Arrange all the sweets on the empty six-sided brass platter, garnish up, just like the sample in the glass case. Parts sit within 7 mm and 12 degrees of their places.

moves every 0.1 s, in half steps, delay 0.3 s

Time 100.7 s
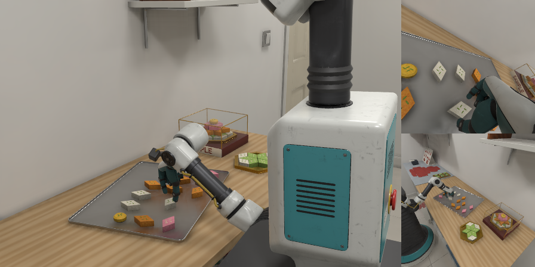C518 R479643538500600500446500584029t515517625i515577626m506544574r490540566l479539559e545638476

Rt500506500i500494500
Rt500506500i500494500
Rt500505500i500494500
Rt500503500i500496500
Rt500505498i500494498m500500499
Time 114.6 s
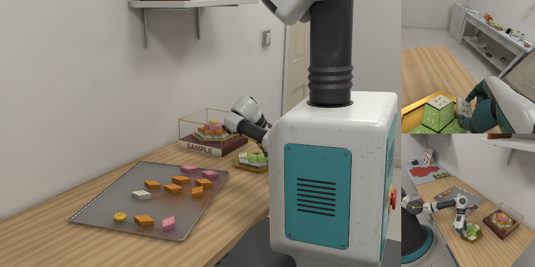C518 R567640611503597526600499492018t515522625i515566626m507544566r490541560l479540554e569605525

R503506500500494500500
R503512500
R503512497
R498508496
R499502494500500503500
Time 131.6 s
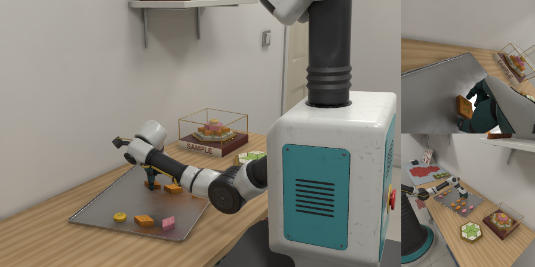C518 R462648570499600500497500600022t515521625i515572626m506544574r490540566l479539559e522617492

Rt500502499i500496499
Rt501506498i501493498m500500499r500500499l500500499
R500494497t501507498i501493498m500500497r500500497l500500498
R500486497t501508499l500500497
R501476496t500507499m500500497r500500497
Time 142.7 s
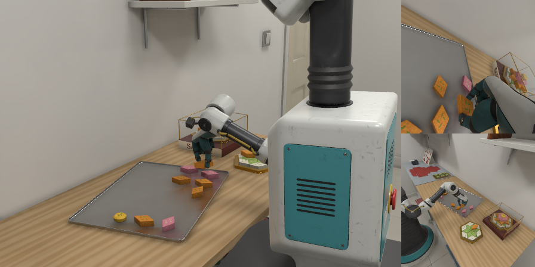C518 R509636586508600494442509581016t515526625i515569625m507544566r490541560l478540554e578611520

R588492563501478508500
R587494562504480508500
R579498558505482509500
R569500552506484508500
R556502542506486505500
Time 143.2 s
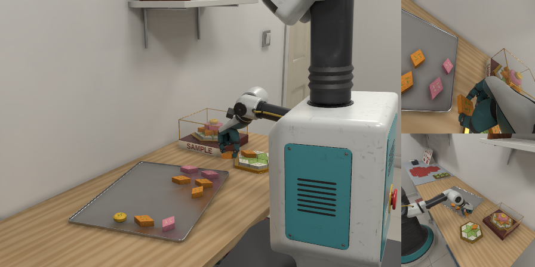C518 R534635606503600496424505565016t515526625i515569625m507544566r490541560l478540554e598586527

R540504530505490504500
R527506520505494504500
R515504507
hold
hold
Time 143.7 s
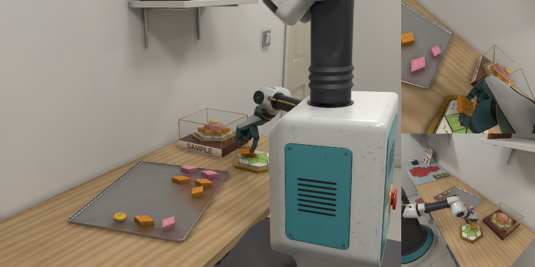C518 R545637616499600500418499558016t515526625i515569625m507544566r490541560l478540554e597585529

hold
hold
hold
R501496493
hold
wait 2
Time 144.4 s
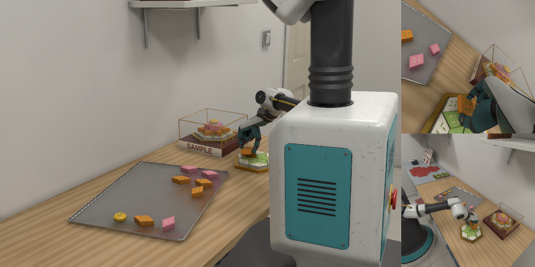C518 R545637616499600500418499558016t515526625i515569625m507544566r490541560l478540554e597585529

R504508493
R503520490
R502524491
R502520494
R503512497
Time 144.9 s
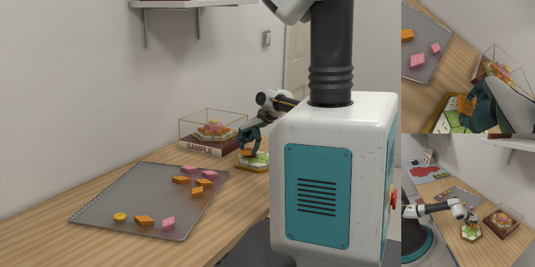C518 R546640615499600500418499558016t515526625i515569625m507544566r490541560l478540554e597585528

R503506497t500504499i500495499r500501499
R503498497t500501500i500498500
R501494496t500499500i500501500r500499500
Rt500497500i500503500r500499501
Rt500496500i500504500
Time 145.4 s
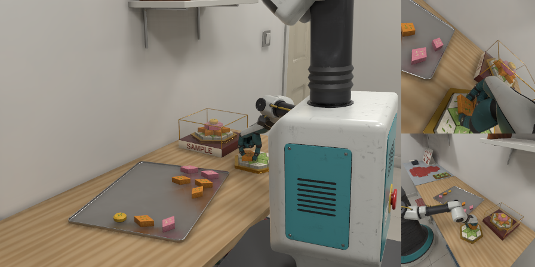C518 R546643616499600500418499558016t515525625i515570625m507544566r490541559l478540554e596588528

hold
Rt500497500i500501500m500500503r500500502l500500502
R501494496m500500505r500500503l501498503
R501484496m500500506r500500504
R499474494r500500502l500499503
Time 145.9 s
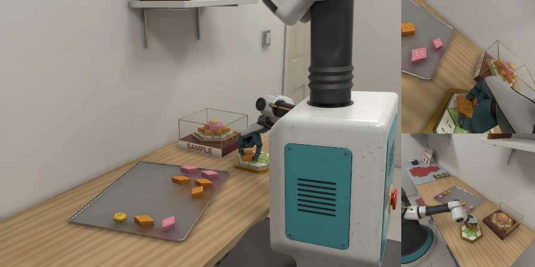C518 R546643616499600500418499558023t515521625i515574625m507544567r490540561l478540555e596588528

R499462494m500500503r500500502l500500502
R498458490500498500500t500497500i500503500r500500502
R479468472498490496500l500500501
R456480450497480495500
R435488431495472493500
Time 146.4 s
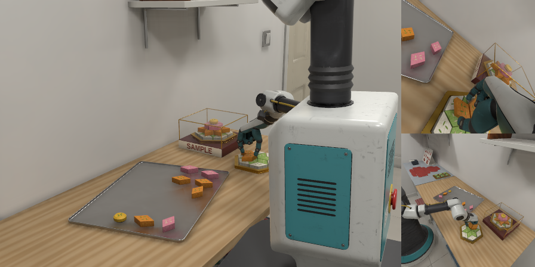C518 R546637615499600500418499557025t515520625i515574625m507543574r490540565l479539559e598583529

R426492417494466492500
R419494412492464494500
R421494414495466496500
R422496412498466496500
R424498413498468496500
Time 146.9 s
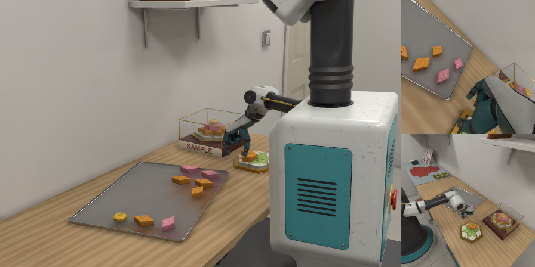C518 R529635598506600496406507534028t515517625i515577625m507543574r490540566l478539559e597586528

R424498413498468499500
R425498412500468500500
R425498409503466500500
R425500409504468501500
R425500409505468504500
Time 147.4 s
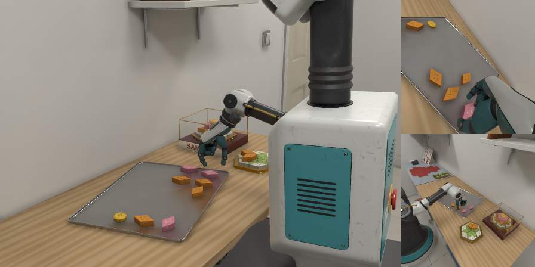C518 R509635575509600498401509505028t515517625i515577625m507543574r490540566l478539559e587599526

R428500412505470504500
R428500409507470504500
R429502407509470505500
R431504404509470508500
R434504404511472509500
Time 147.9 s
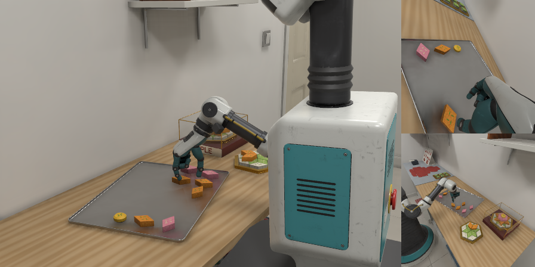C518 R489636552506600505403508477028t515517625i515577625m507543574r490540566l478539559e569616517

R437504404511472509500
R440506403511474512500
R446508408513476513500
R457510415511480512500
R470510433509486510500
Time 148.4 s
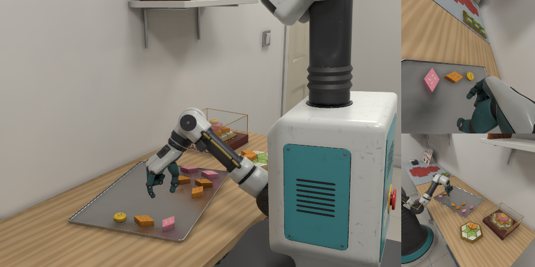C518 R469638525494598516413503451028t515517625i515577625m507543574r490540566l478539559e549630497

R480510449506490508500
R490504471503494505500
hold
hold
hold
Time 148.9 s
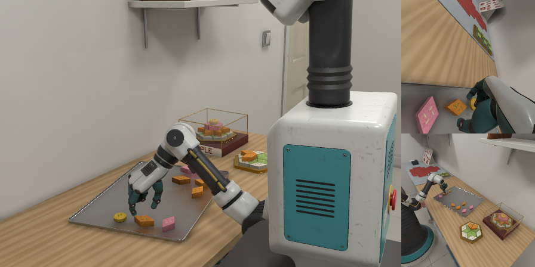C518 R463640512485596521418500442028t515517625i515577625m507543574r490540566l478539559e541636479

hold
hold
R500498500
hold
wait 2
R501514496
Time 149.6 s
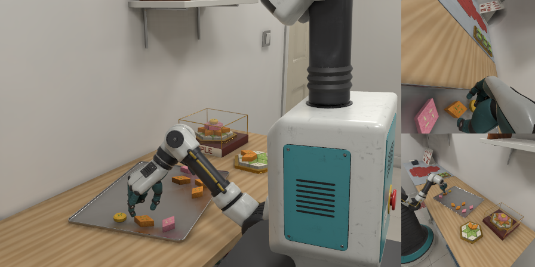C518 R463641512485597521418500442028t515517625i515577625m507543574r490540566l478539559e541636479

R503532497
R503534497498500499500
R501524498t500506500i500495500
R501512498
R500504497t500506500i500495500
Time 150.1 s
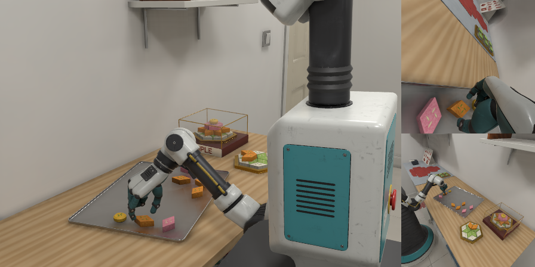C518 R463646512485597521418500442028t515517625i515577625m507543574r490540566l478539559e543637478

R500498497t500505500i500495500
Rt500505500i500495500
Rt500505500i500495500
Rt501504499
R501496498t501506498i501494498m500500497r500500497l501501498
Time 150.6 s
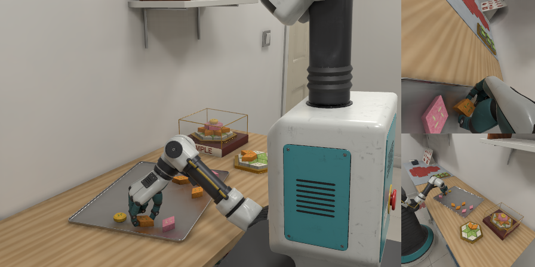C518 R463648512485597520418500442018t515524625i515570625m507543574r490540566l478539559e544637477

R501488498
R500478497t500508498i501492498m500500497r500500497l501500497
R500464497m500500497r500500497l500500498
R499456502
R491462526501508498500t501508499m500500497r500501498l500501498
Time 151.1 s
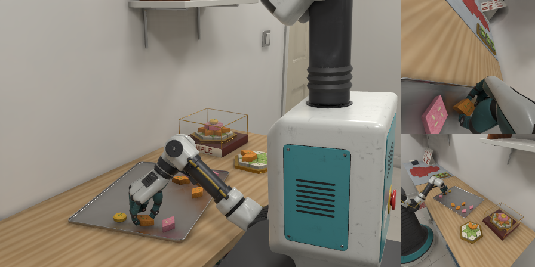C518 R463646512485597520418500442016t515526624i515569625m507544571r490540563l479539557e543637478

R481474557500516500500
R479482584500522500500
R484484601500526500500m500501499r499501499l500501499
R493486606502530501500
R501486608502530501500
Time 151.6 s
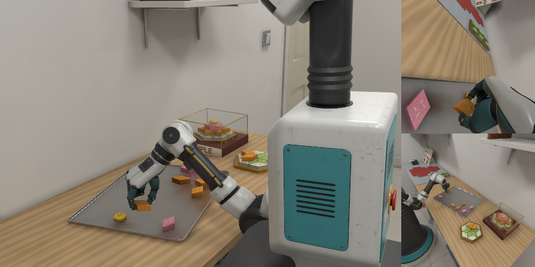C518 R459639527488597522412500453016t515526625i515569625m507544567r490541560l479540554e539631487

R514488608502530501500
R523488607502528501500
R534490603502528501500
R541490601502528501500
R550492599501528498500
